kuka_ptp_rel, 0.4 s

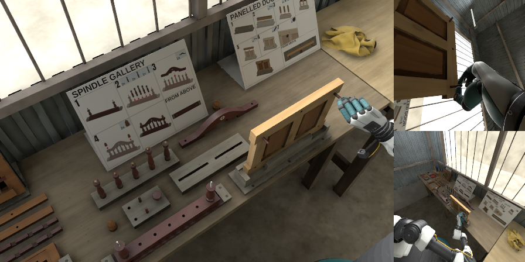R joints -49 58 100 -107 -75 88, 299 -463 257, 62 -75 21, 59 63 50, 0, tips 18 35 106, 19 54 108, 6 44 67, -10 42 58, -22 40 53. Torso joints 426. Base. Camera 587 286 1051, 11 -56 -82, -98 -19 0

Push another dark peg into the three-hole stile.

PTP_REL {A1 0.56, A2 0.09, A3 -0.69, A4 0.03, A5 0.31, A6 0.53}
